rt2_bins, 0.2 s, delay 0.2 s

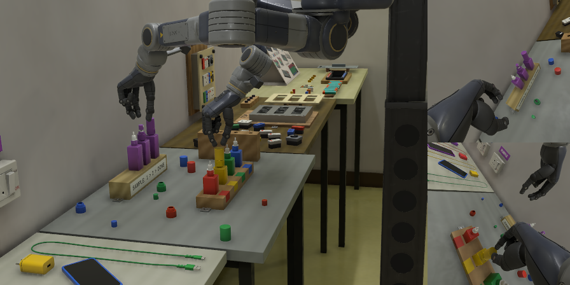R 368 120 150, 0 0 -100, 86 50 0, 1, tips 15 35 125, 16 58 126, 6 44 74, -10 40 66, -21 39 59. L 543 220 241, 0 -1 -100, -88 48 0, 39, tips 15 -20 125, 24 -74 125, 6 -74 125, -10 -40 66, -22 -39 60. Base. Camera -116 1641 576, 30 -92 -26, -95 -30 -4

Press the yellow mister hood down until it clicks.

0 128 128 123 128 128 128 255 128 129 128 128 128 128 128 128 128 128 128 128 128 128 128 128 128 128 128 128 128 153 128 128 128 128 128 128 128 128 128 128 128 128 128 128 128 128 128 128
